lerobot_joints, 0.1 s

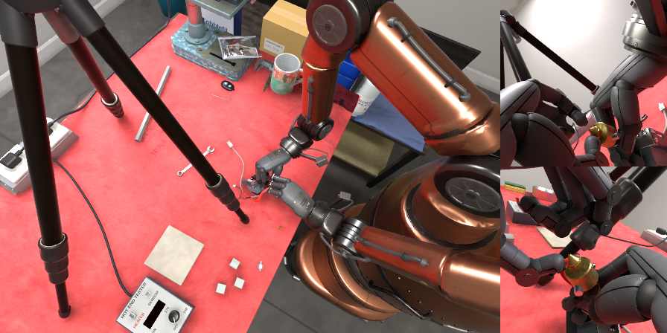R joints 106 47 0 125 -81 -69 26, 121 -476 814, 59 19 -79, 61 -74 28, 0, tips 12 46 100, 17 32 101, 4 28 97, -8 37 47. L joints -57 92 13 89 -35 -53 -4, 118 -458 864, -15 -67 -73, 1 73 -68, 7, tips 14 -25 91, 15 -53 91, 5 -36 61, -8 -34 55. Torso joints 141. Camera 358 -435 1466, -38 -15 -91, -49 87 6
{"right_j1.pos": 105.9, "right_j2.pos": 47.4, "right_j3.pos": 0.2, "right_j4.pos": 125.4, "right_j5.pos": -81.2, "right_j6.pos": -69.1, "right_j7.pos": 25.9, "right_grip.pos": 0, "right_thumb_x.pos": 11.7, "right_thumb_y.pos": 45.9, "right_thumb_z.pos": 100.1, "right_index_x.pos": 17.3, "right_index_y.pos": 31.8, "right_index_z.pos": 101.1, "right_middle_x.pos": 3.6, "right_middle_y.pos": 27.8, "right_middle_z.pos": 96.9, "right_ring_x.pos": -8.3, "right_ring_y.pos": 36.9, "right_ring_z.pos": 47.3, "left_j1.pos": -57.0, "left_j2.pos": 92.0, "left_j3.pos": 12.7, "left_j4.pos": 89.1, "left_j5.pos": -34.9, "left_j6.pos": -53.3, "left_j7.pos": -4.0, "left_grip.pos": 9, "left_thumb_x.pos": 14.5, "left_thumb_y.pos": -25.2, "left_thumb_z.pos": 90.7, "left_index_x.pos": 14.8, "left_index_y.pos": -52.9, "left_index_z.pos": 91.2, "left_middle_x.pos": 5.2, "left_middle_y.pos": -36.4, "left_middle_z.pos": 61.4, "left_ring_x.pos": -8.0, "left_ring_y.pos": -33.7, "left_ring_z.pos": 54.9, "t1.pos": 141.0}

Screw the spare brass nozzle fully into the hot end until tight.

{"right_j1.pos": 106.0, "right_j2.pos": 47.4, "right_j3.pos": 0.1, "right_j4.pos": 125.3, "right_j5.pos": -81.2, "right_j6.pos": -69.2, "right_j7.pos": 26.0, "right_grip.pos": 0, "right_thumb_x.pos": 16.9, "right_thumb_y.pos": 64.7, "right_thumb_z.pos": 89.2, "right_index_x.pos": 9.3, "right_index_y.pos": 15.0, "right_index_z.pos": 88.1, "right_middle_x.pos": 3.0, "right_middle_y.pos": 24.7, "right_middle_z.pos": 94.6, "right_ring_x.pos": -8.2, "right_ring_y.pos": 36.2, "right_ring_z.pos": 47.1, "left_j1.pos": -55.7, "left_j2.pos": 92.6, "left_j3.pos": 20.2, "left_j4.pos": 93.4, "left_j5.pos": -11.7, "left_j6.pos": -55.4, "left_j7.pos": -4.2, "left_grip.pos": 9, "left_thumb_x.pos": 14.5, "left_thumb_y.pos": -25.4, "left_thumb_z.pos": 90.7, "left_index_x.pos": 14.7, "left_index_y.pos": -51.9, "left_index_z.pos": 91.0, "left_middle_x.pos": 5.1, "left_middle_y.pos": -36.9, "left_middle_z.pos": 62.2, "left_ring_x.pos": -8.0, "left_ring_y.pos": -33.7, "left_ring_z.pos": 55.4, "t1.pos": 141.0}
